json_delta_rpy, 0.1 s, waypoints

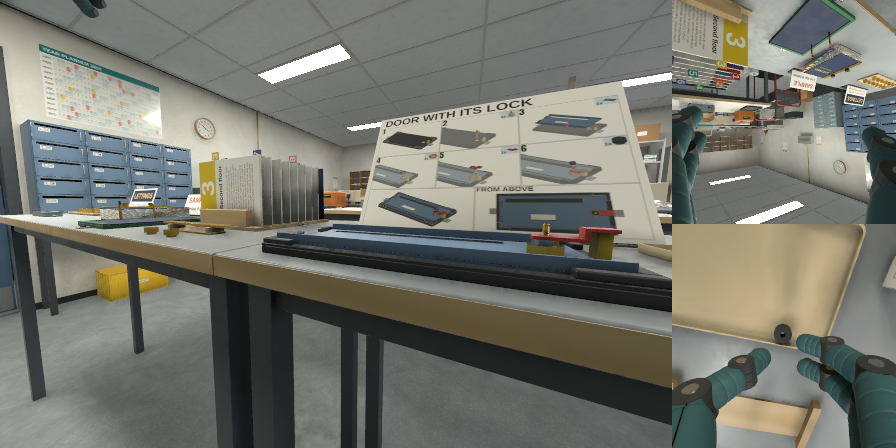R 568 -197 64, 1 1 -100, 92 39 2, 21, tips 0 -20 146, 12 18 146, -12 18 147. L 206 578 335, 65 58 -50, -63 78 8, 126, tips 0 75 145, 12 -74 147, -12 -74 147. Base. Camera 166 54 61, 81 58 -9, 58 -81 0

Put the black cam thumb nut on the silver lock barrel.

{"right": {"position": {"x": -5.8, "y": 8.1, "z": -20.0}, "rotation": {"roll": 0.0, "pitch": 0.0, "yaw": -0.1}, "grip": 0.16, "thumb": {"thumb_x": 0.0, "thumb_y": -0.1, "thumb_z": 0.0}, "index": {"index_x": 0.0, "index_y": 0.1, "index_z": 0.0}, "middle": {"middle_x": 0.0, "middle_y": 0.1, "middle_z": 0.0}}, "left": {"position": {"x": 0.6, "y": 0.0, "z": -0.5}}, "base": {"forward": 0.0, "left": 0.2, "turn_left": 0.0}}
